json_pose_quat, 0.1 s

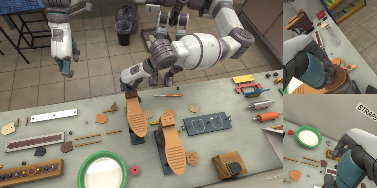R 849 -456 379, 0 0 -100, 100 5 0, 30, tips 24 24 133, 24 93 135, 9 54 92. L 823 -232 237, 1 1 -100, -30 95 1, 0, tips 19 -53 151, 29 -65 153, 6 -62 154. Base. Camera 1247 -159 909, -51 -3 -86, -12 99 3
{"right": {"position": [0.849, -0.456, 0.379], "rotation": [0.002, 0.688, 0.725, 0.001], "gripper": 0.030, "thumb": [0.024, 0.024, 0.133], "index": [0.024, 0.093, 0.135], "middle": [0.009, 0.054, 0.092]}, "left": {"position": [0.823, -0.232, 0.237], "rotation": [0.005, -0.153, 0.988, 0.004], "gripper": 0.000, "thumb": [0.019, -0.053, 0.151], "index": [0.029, -0.065, 0.153], "middle": [0.006, -0.062, 0.154]}, "base": [0.000, 0.000, 0.000]}

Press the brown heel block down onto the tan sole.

{"right": {"position": [0.850, -0.456, 0.378], "rotation": [0.001, 0.688, 0.725, 0.001], "gripper": 0.029, "thumb": [0.024, 0.023, 0.133], "middle": [0.009, 0.054, 0.093]}, "left": {"position": [0.826, -0.236, 0.214], "rotation": [-0.002, -0.151, 0.989, 0.004], "thumb": [0.023, -0.063, 0.147], "index": [0.029, -0.058, 0.150], "middle": [0.007, -0.060, 0.152]}}
